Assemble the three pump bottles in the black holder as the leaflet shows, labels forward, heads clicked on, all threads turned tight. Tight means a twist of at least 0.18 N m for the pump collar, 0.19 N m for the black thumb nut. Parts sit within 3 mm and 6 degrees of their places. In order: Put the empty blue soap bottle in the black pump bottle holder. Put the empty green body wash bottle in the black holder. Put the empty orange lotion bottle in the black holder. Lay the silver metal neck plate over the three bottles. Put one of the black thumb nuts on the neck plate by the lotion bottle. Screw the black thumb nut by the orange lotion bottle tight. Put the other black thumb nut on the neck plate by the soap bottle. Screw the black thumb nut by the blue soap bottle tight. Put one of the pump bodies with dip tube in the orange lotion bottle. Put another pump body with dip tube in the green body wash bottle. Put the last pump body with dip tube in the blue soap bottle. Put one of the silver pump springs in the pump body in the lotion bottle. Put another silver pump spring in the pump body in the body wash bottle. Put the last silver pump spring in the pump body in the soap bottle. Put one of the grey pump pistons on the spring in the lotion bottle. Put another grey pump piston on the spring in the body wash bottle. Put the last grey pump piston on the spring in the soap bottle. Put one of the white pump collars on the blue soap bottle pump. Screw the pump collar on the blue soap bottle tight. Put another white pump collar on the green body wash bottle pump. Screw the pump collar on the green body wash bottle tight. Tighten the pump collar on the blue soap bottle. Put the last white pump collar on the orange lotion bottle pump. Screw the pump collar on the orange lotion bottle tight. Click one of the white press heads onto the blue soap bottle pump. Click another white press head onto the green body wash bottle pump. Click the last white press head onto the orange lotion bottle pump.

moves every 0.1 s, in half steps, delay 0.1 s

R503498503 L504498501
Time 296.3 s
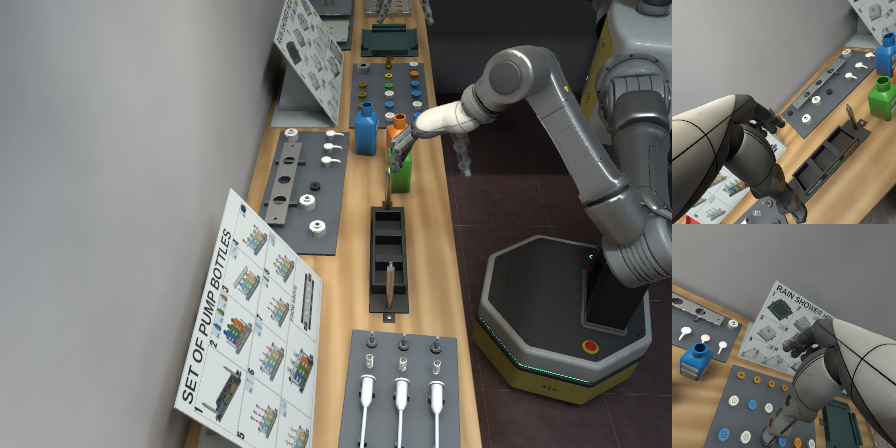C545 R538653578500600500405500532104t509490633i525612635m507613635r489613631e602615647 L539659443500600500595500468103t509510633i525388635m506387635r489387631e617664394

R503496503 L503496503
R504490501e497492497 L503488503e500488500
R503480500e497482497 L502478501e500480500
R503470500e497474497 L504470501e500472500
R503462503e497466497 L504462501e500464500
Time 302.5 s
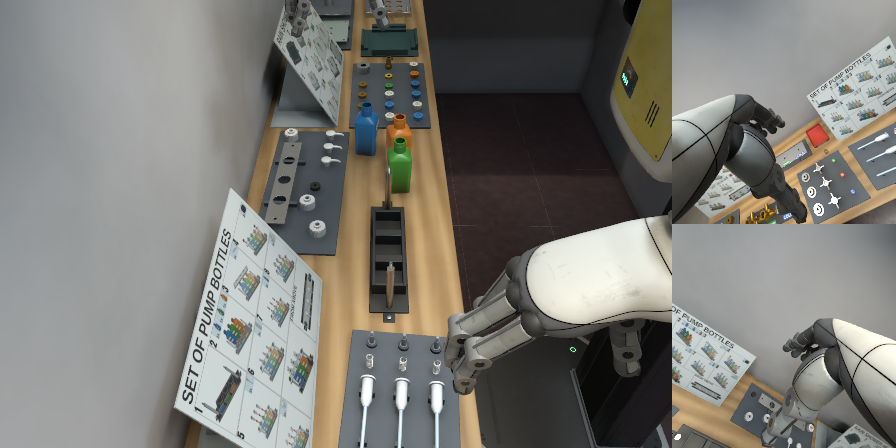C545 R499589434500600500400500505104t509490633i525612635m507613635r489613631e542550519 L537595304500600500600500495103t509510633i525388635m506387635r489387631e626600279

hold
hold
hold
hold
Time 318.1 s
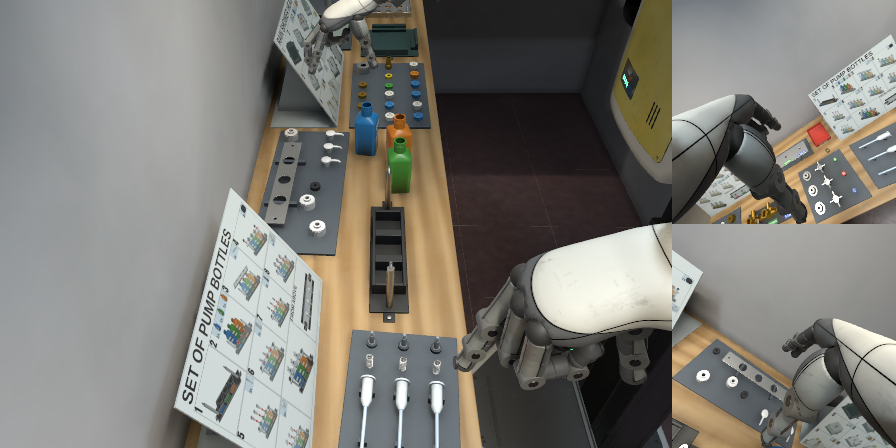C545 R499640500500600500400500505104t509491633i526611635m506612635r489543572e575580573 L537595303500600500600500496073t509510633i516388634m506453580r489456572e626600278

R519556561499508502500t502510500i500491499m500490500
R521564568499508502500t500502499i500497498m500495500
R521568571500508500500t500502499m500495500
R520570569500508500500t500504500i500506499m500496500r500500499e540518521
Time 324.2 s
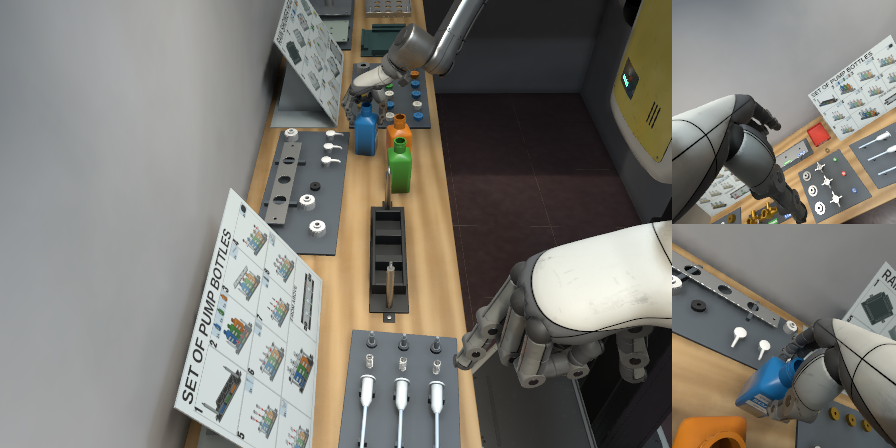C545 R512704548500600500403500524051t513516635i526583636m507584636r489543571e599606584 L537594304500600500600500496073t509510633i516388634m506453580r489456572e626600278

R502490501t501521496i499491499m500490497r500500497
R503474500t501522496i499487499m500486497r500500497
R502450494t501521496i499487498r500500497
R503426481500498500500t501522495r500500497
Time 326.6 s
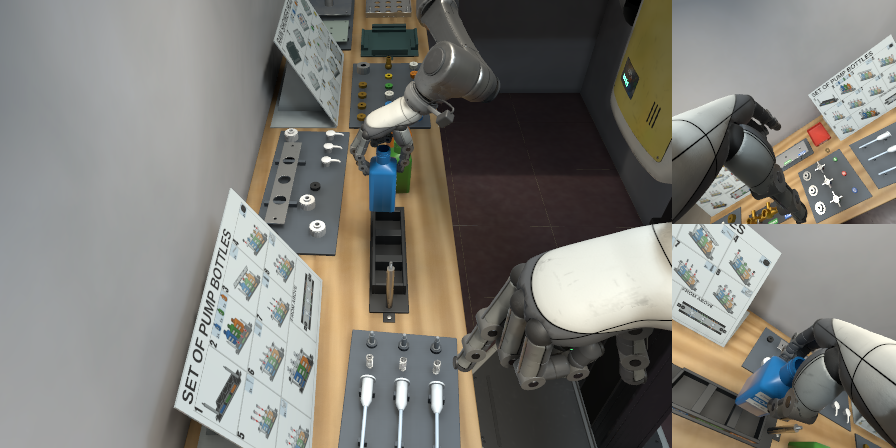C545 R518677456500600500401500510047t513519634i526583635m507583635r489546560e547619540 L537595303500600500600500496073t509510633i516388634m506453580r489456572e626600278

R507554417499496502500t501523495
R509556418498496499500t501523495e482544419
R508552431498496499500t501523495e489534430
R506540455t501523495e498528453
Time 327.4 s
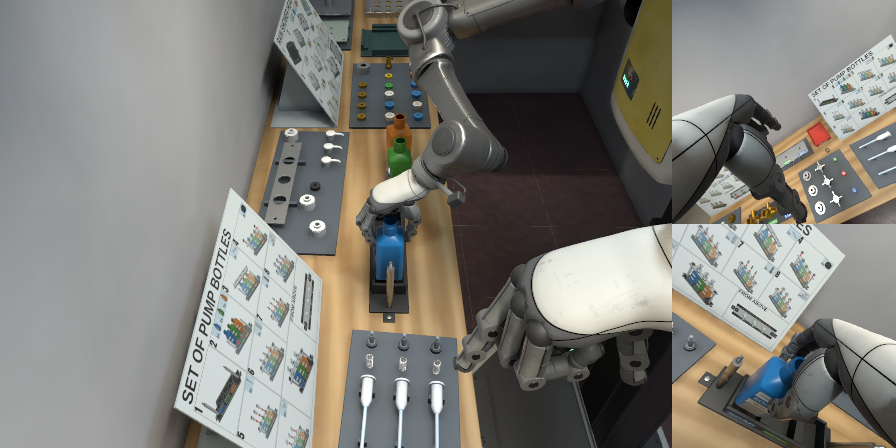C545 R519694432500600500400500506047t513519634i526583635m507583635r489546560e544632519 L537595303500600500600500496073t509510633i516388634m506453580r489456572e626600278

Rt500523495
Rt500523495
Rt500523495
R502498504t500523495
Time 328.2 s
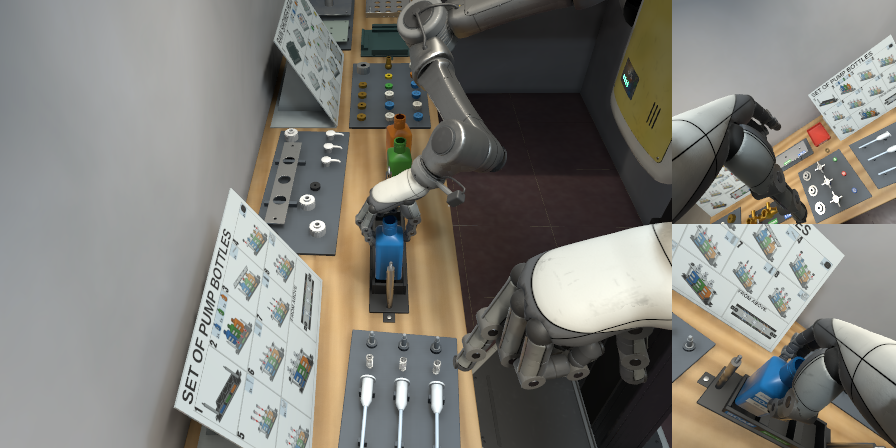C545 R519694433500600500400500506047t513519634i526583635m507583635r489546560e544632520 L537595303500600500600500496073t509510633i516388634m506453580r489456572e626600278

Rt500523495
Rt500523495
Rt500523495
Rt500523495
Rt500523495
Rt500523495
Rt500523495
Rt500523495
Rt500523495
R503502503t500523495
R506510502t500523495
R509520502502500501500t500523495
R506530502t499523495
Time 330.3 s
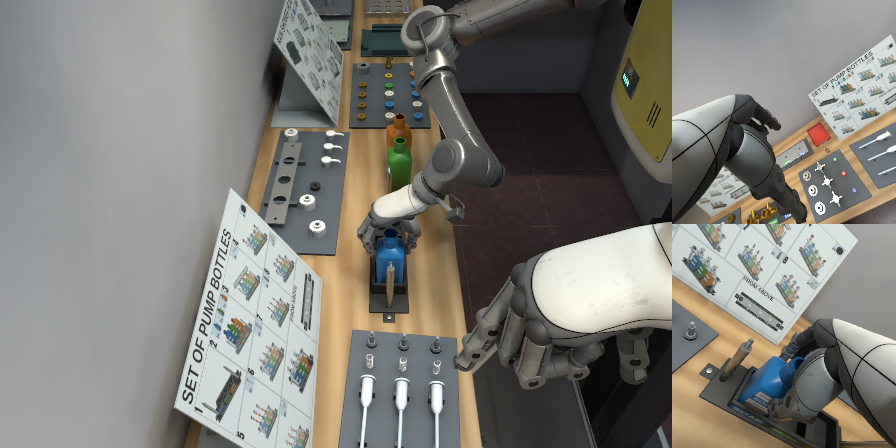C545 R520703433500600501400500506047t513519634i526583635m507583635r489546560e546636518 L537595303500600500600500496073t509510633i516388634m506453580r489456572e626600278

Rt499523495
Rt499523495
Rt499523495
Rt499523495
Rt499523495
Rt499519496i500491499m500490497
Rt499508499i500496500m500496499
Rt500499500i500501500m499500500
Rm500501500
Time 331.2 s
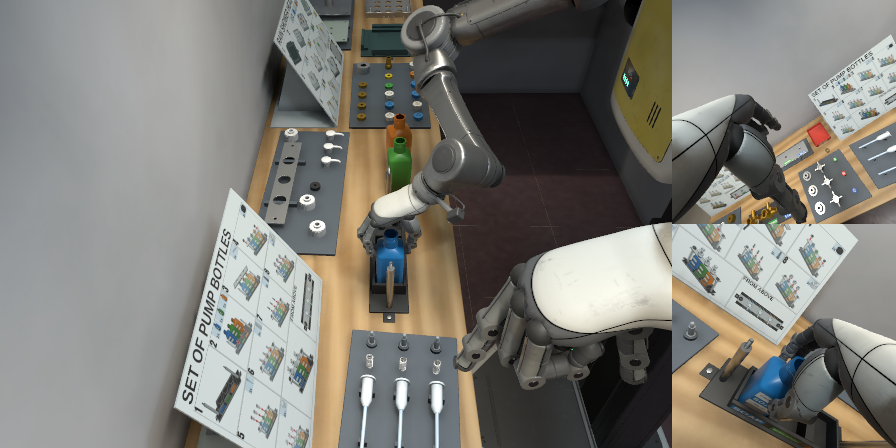C545 R520703433500600501400500506049t513518634i526583636m507583635r489546560e546636518 L537595303500600500600500496073t509510633i516388634m506453580r489456572e626600278

hold
Rt500501500i500501500m500501500
Rt500499500i500502500m500502500
Rt499495500i500506500m500506500r500499502
Rt499491500i500509500m500509500r500499506
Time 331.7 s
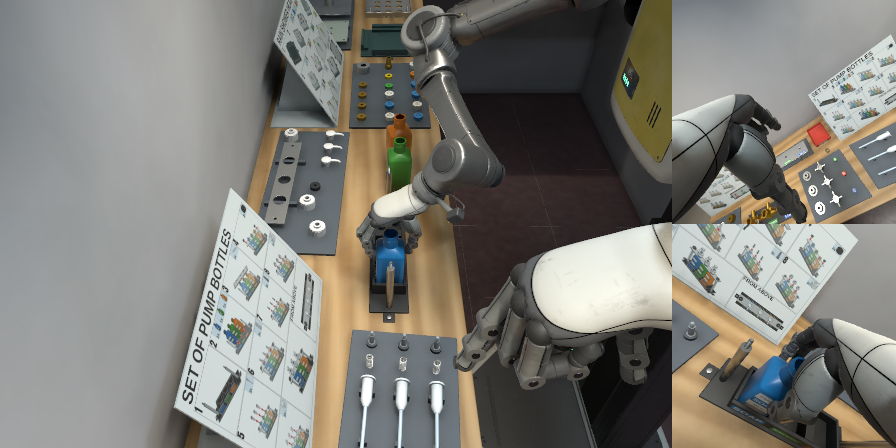C545 R520703433500600501400500506056t513515634i526587635m507587635r489546560e546636518 L537595303500600500600500496073t509510633i516388634m506453580r489456572e626600278

Rt498491500i500509500m500509500r500499507
Rr500499506
Rt500498500m500502500r500499505
Rr500499504
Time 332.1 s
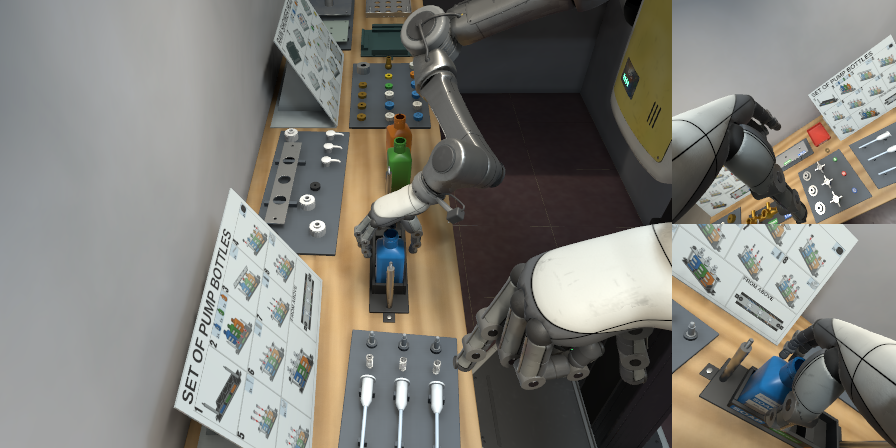C545 R520703433500600501400500506073t511506634i526596635m507596635r489544568e546636518 L537595303500600500600500496073t509510633i516388634m506453580r489456572e626600278

hold
hold
R502496501
hold
hold
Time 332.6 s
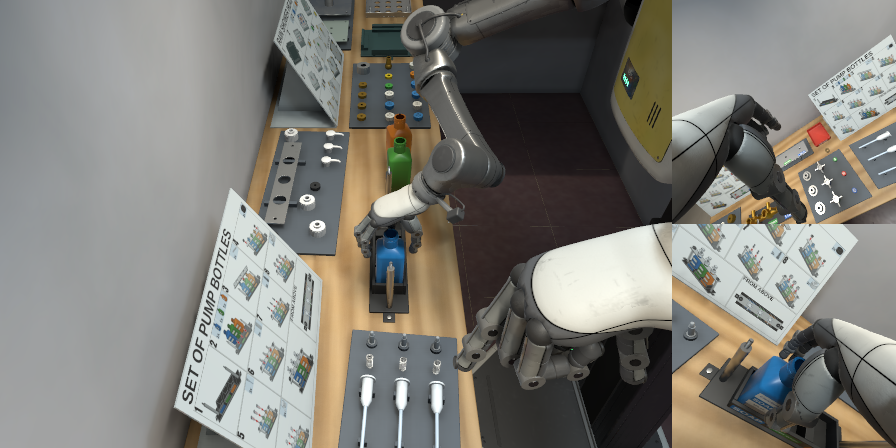C545 R520703433500600501400500506073t511506634i526596635m507596635r489544571e546636518 L537595303500600500600500496073t509510633i516388634m506453580r489456572e626600278

hold
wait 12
R505482510t500499500i500501500m500501500
R506466524t499496500i500504500m500504500
R509462555e503472552
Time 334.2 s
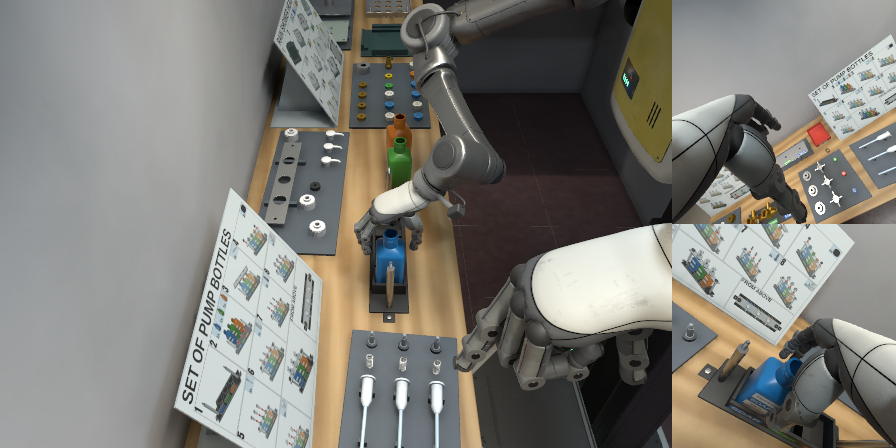C545 R520700434500600501400500506074t511506634i526596635m507596635r489544571e546636519 L537595303500600500600500496073t509510633i516388634m506453580r489456572e626600278

R513468587500498500500e515466584
R516478605e529466598
R518486609500498500500e540464602
R518488609500496500500e548462601
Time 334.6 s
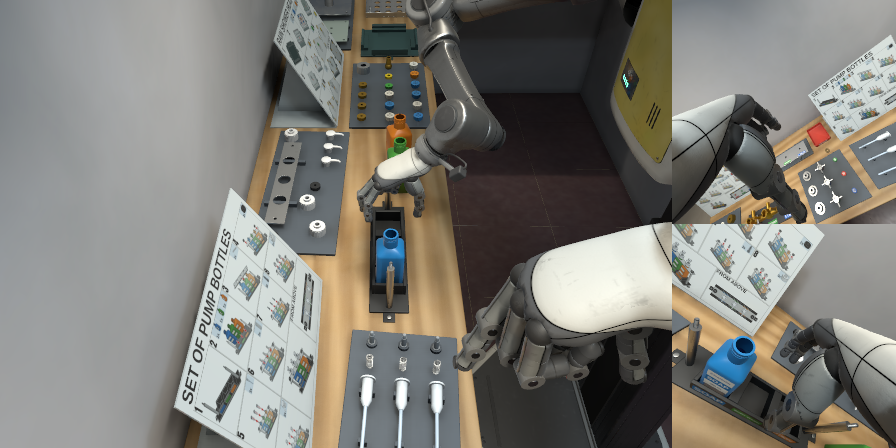C545 R523694455499600500400499505081t511502634i526599635m507599635r489544571e552627542 L537594304500600500600500496073t509510633i516388634m506453580r489456572e626600278

R519488608e555458599
R519488608500498500500e563454596
R516488608500498500500e570448591
R515490609e575446585
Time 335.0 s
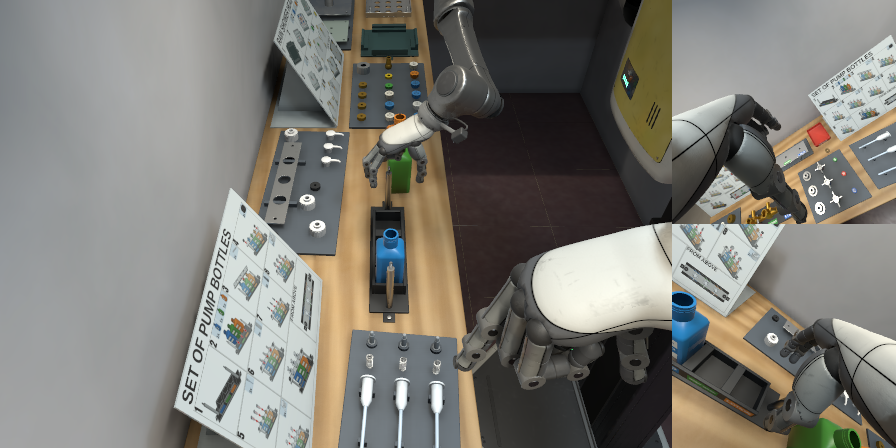C545 R526692479499600500400499503081t511502634i526599635m507599635r489544571e566617563 L537595303500600500600500496073t509510633i516388634m506453580r489456572e626600278

R518490609498498499500e580442576
R519488608498496499500
R517488604500496500500
R512492581
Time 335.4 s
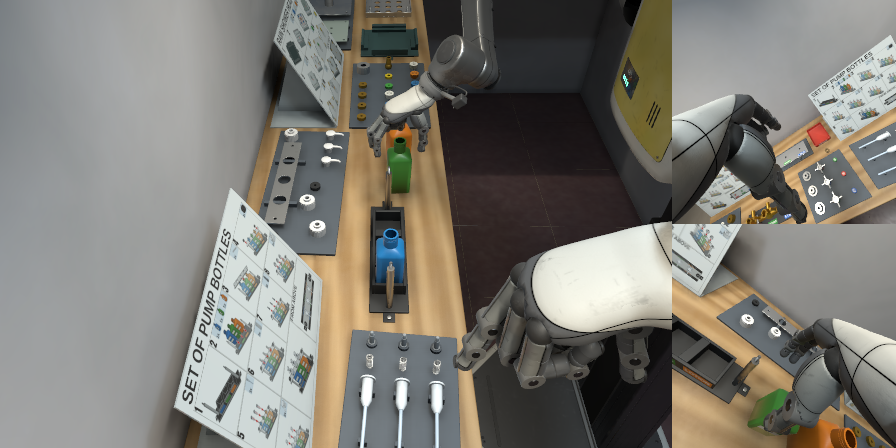C545 R529690499499600500400499500081t511502634i526599635m507599635r489544571e580608576 L537595304500600500600500496073t509510633i516388634m506453580r489456572e626600278

R509494555
R504496527
R501498508
hold
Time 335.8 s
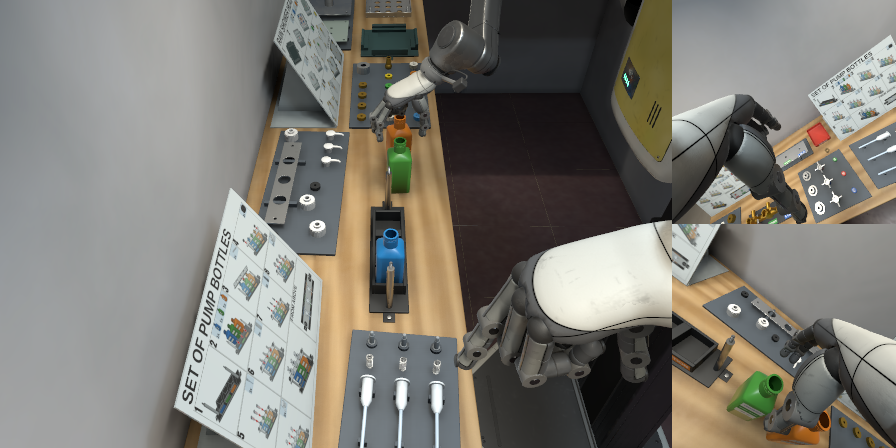C545 R531689509499600500400499500081t511502634i526599635m507599635r489544571e591600582 L538594304500600500600500496073t509510633i516388634m506453580r489456572e626600278

hold
hold
hold
hold
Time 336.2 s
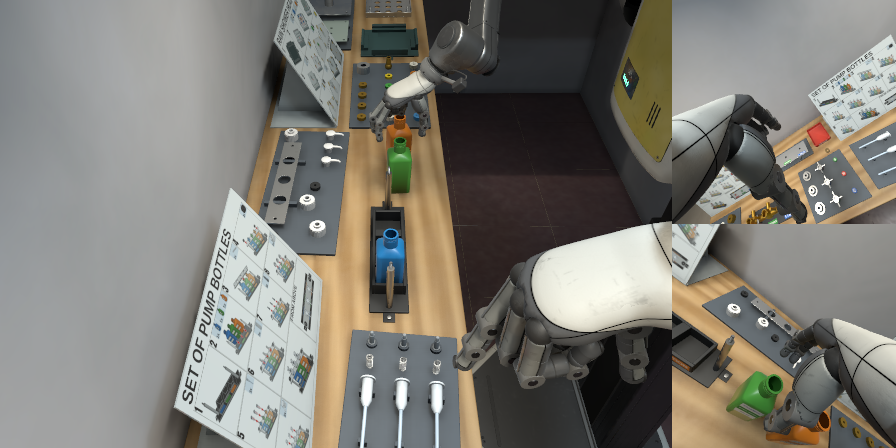C545 R531689509499600500400499500081t511502634i526599635m507599635r489544571e591600582 L538594304500600500600500496073t509510633i516388634m506453580r489456572e626600278

hold
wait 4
R502500501
R502516501
R502532501500498500500e490516494
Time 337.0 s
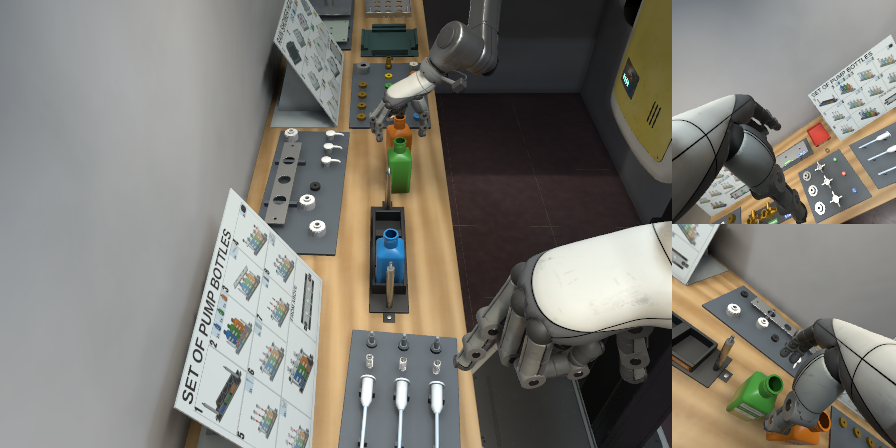C545 R531690509499600500400499500081t511502634i526599635m507599635r489544571e591602582 L538595304500600500600500496073t509510633i516388634m506453580r489456572e626600278

R499548502
R499558502500498500500
R502554501
R502540501
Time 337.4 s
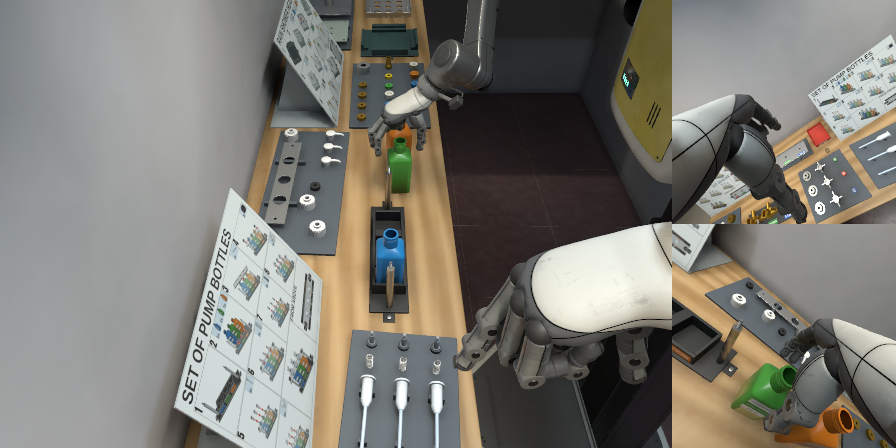C545 R530702509500600500400500499081t511502634i526599635m507600635r489544571e589609580 L537595304500600500600500496073t509510633i516388634m506453580r489456572e626600278

R503520500
R504506501
hold
R502498501
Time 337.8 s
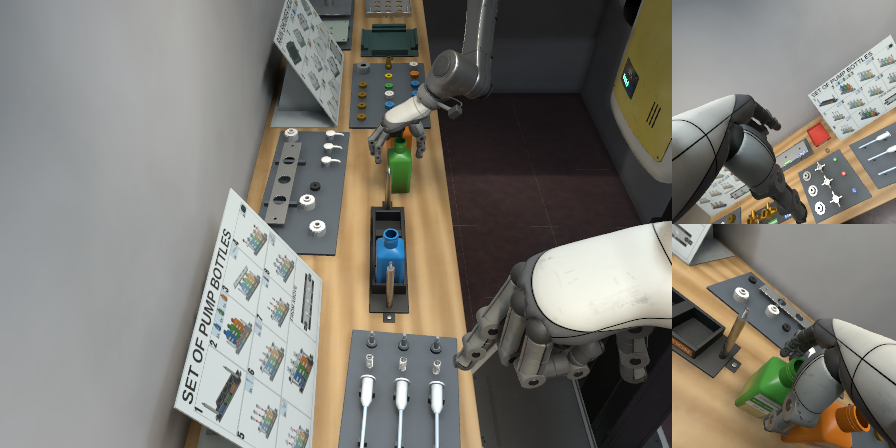C545 R530704509500600500400500499081t511502634i526599635m507600635r489544571e589611580 L538595304500600500600500496073t509510633i516388634m506453580r489456572e626600278

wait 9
Rt500502500i500497500m500497500
Rt501505500i500493500m500493500
Rt501508500i500490500m500490500
Rt502510500i500489500m500489500
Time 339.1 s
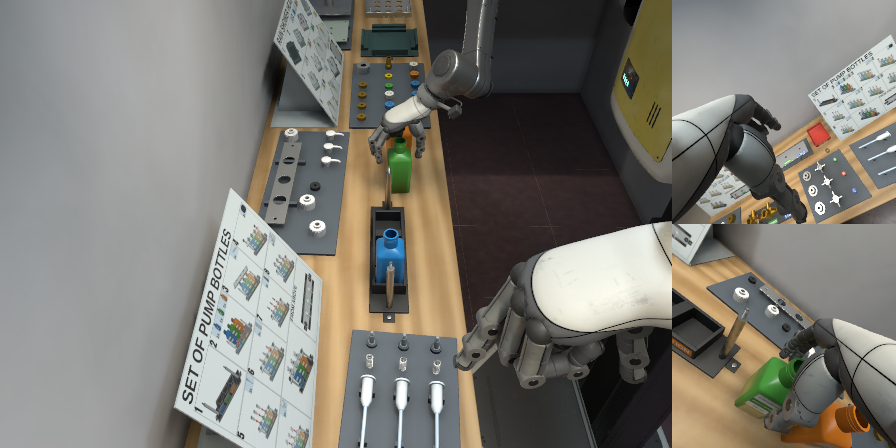C545 R530704509500600500400500499070t511507634i526593635m507593635r489544571e589611580 L537595304500600500600500496073t509510633i516388634m506453580r489456572e626600278

Rt502510500i500489500m500489500
Rt502510500i500489500m500489500
Rt502510500i500495500m500495500
Rt500501500i500499500m500499500
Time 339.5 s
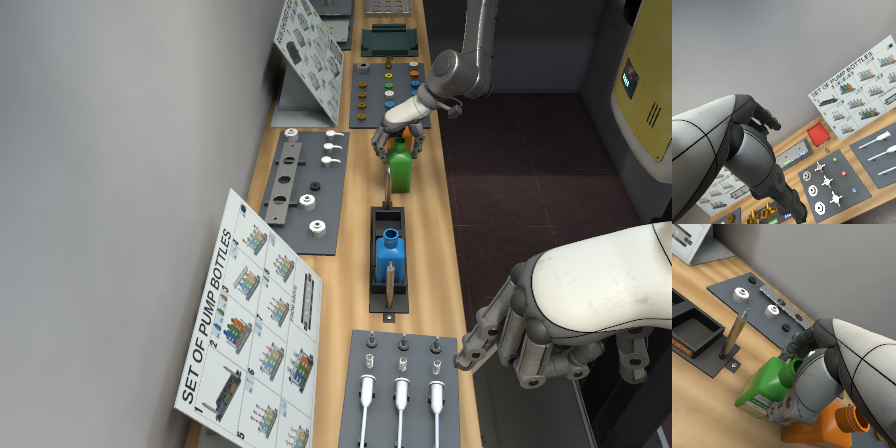C545 R530704509500600500400500499052t513515634i526582636m507583636r489544571e589611580 L537595304500600500600500496073t509510633i516388634m506453580r489456572e626600278

Rt500511498i499496499m500496498r500500498
Rt501519497i499491498m500491497r500500497
R502490501t501523496i499489498m500489497r500500497
R502472501t502524496i499487498m500487497r500500497
R500448497t501523496r500500497e496464505
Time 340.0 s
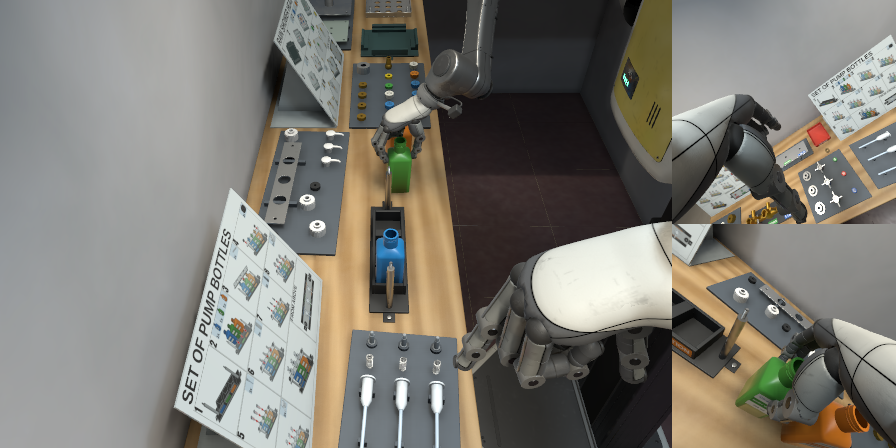C545 R530703509500600500400500499048t513517634i526582635m507582635r489544568e589609580 L537595304500600500600500496073t509510633i516388634m506453580r489456572e626600278

R493420489t501523496r500500497e489450501
R486402480t501524495r500501497e483442499
R479398472t501524495r500501497e475446492
R476402464t501524495r500501497e466448487
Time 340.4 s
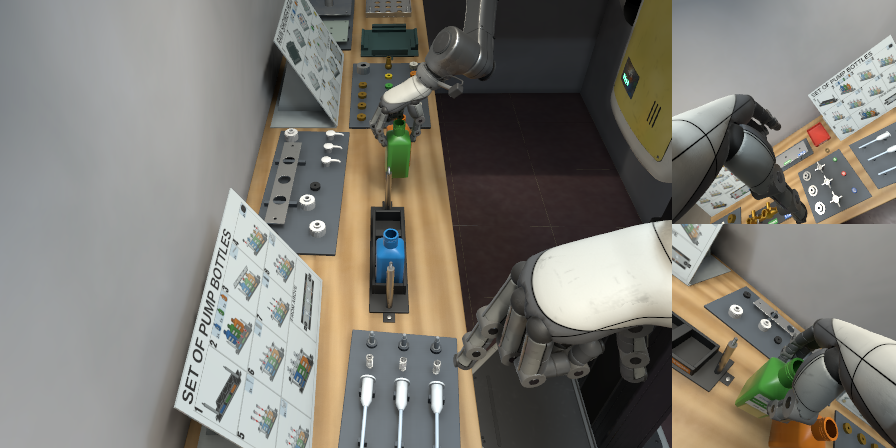C545 R528688507499600500400499499048t513517634i526580635m507581635r489544565e588600581 L538594304500600500600500496073t509510633i516388634m506453580r489456572e626600278

R471406457500502500500t501523495m499489497r500501497
R467418446t501523496
R463438429501502498500t501523496r500501499
R462466415501504498500t501523496r500501499
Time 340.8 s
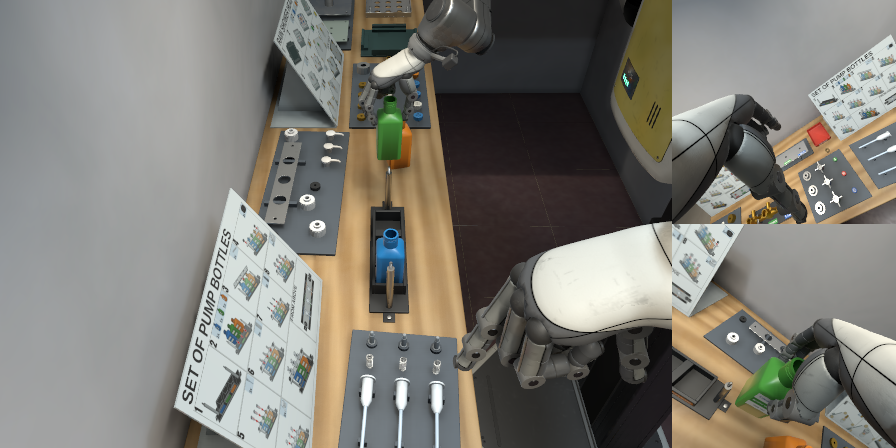C545 R521667495500600500400500500047t513517634i526581635m507581635r489546561e575591574 L538594304500600500600500496073t509510633i516388634m506453580r489456572e626600278

R468496405500504500500t501523496e401522424
R478522403t501523495e408536417
R492542407500504503500t501523495e422558418
R508554413t501523496e437568420
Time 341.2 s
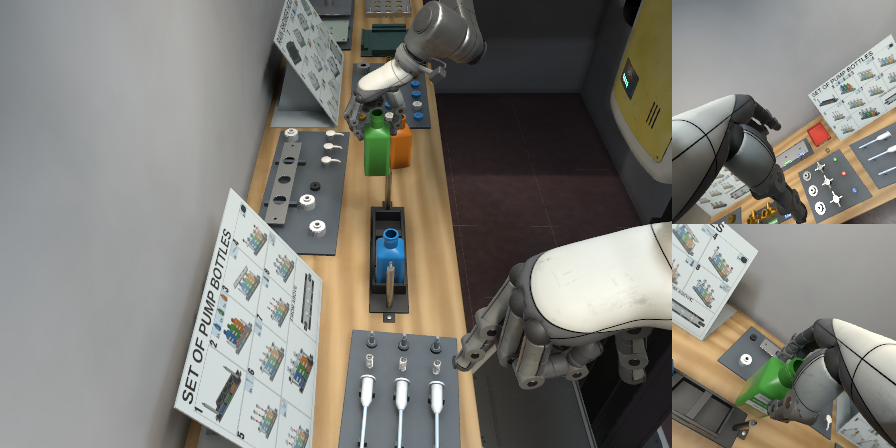C545 R514667477501600500400501502047t513517634i526581635m507581635r489547560e559595561 L537595303500600500600500496073t509510633i516388634m506453580r489456572e626600278

R519562419499504502500t501523496e449572420
R525568427t501523496e462574424
R530578439500502500500t501523496e476576432
R527574455t501523496e489568448
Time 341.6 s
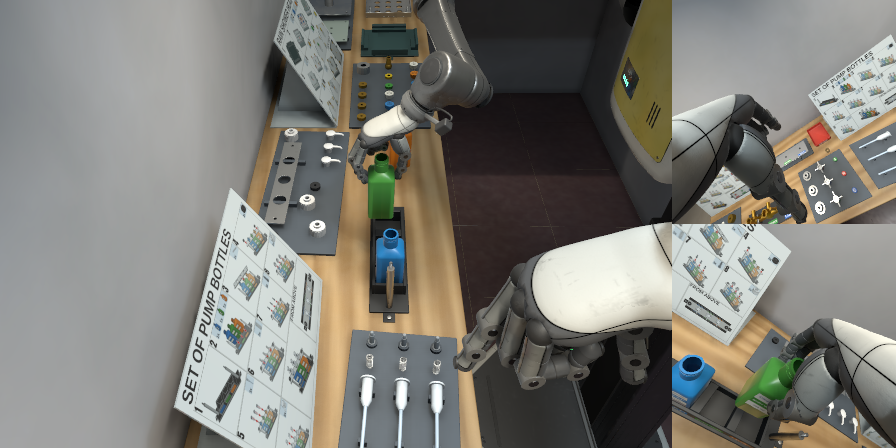C545 R517682457500600501400500505047t513517634i526581635m507581635r489547560e547614541 L537595303500600500600500496073t509510633i516388634m506453580r489456572e626600278

R518558476t501523495e499550470
R509538492t501523495e503530487
Rt501523495e502512494
R503502503t501523496
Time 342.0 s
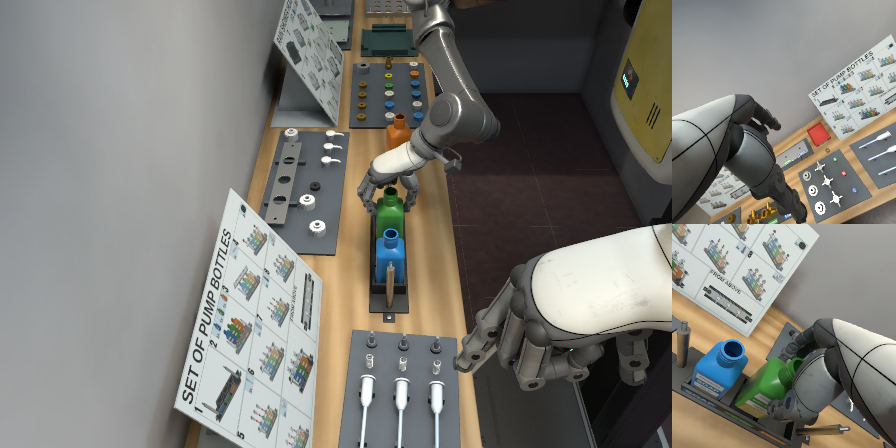C545 R520693451500600501400500506047t513517634i526581635m507581635r489547560e547622536 L537595303500600500600500496073t509510633i516388634m506453580r489456572e626600278

Rt501523496
Rt501523496
Rt501523496
Rt501523496
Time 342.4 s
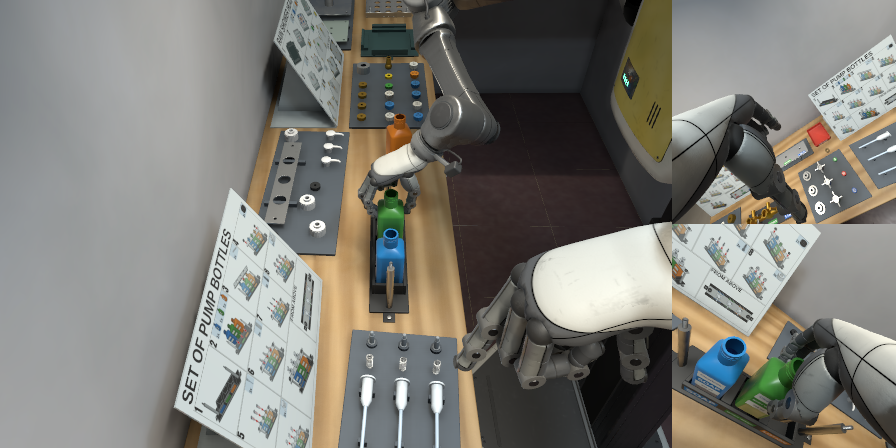C545 R521694452500600501400500506047t513517634i526581635m507581635r489547560e547622537 L537595303500600500600500496073t509510633i516388634m506453580r489456572e626600278

Rt501523496
Rt501523496
Rt501523496
Rt501523496
Rt501523495
Rt501523495
R503502503499502502500t501523496
R503510503t500523496
R502520504497502500500t500523496
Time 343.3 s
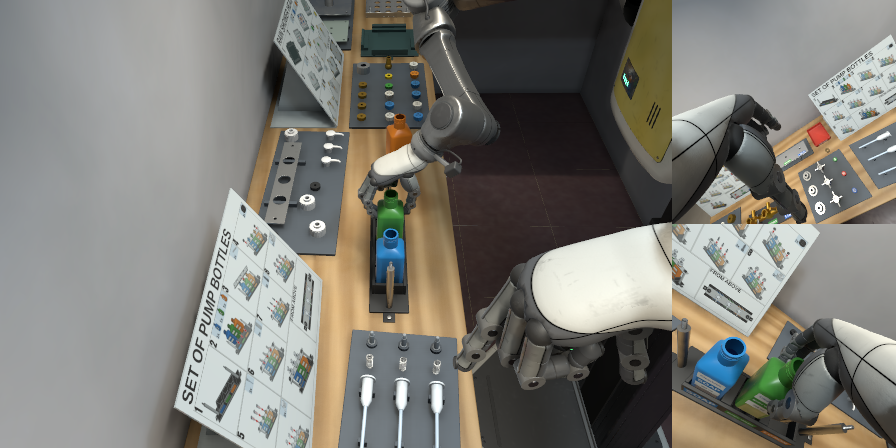C545 R520694452499600500400499506047t513517634i526581635m507581635r489547560e547622537 L537595303500600500600500496073t509510633i516388634m506453580r489456572e626600278

R500528503t500523496
R500532503t500523495
R503528503t500523495e501512493
R503520503t500523495
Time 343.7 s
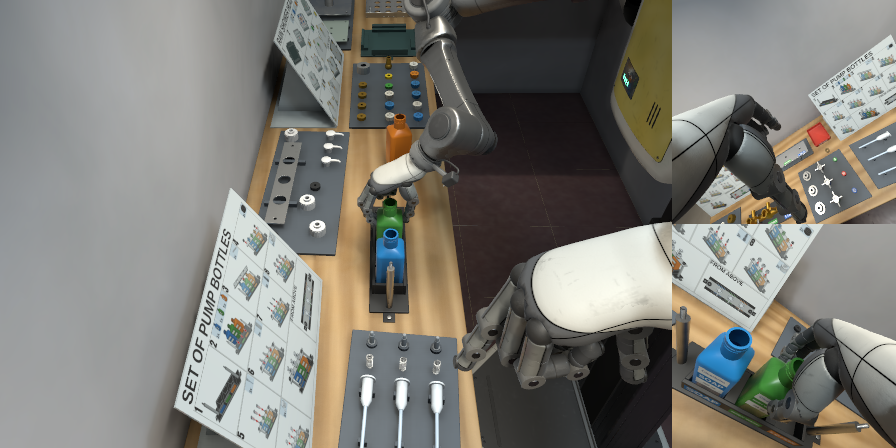C545 R520701452500600499400500507047t513517634i526581635m507581635r489547560e549626536 L537595303500600500600500496073t509510633i516388634m506453580r489456572e626600278

R502508501t500523496
R503502503t500523496
Rt500523496
Rt500523496
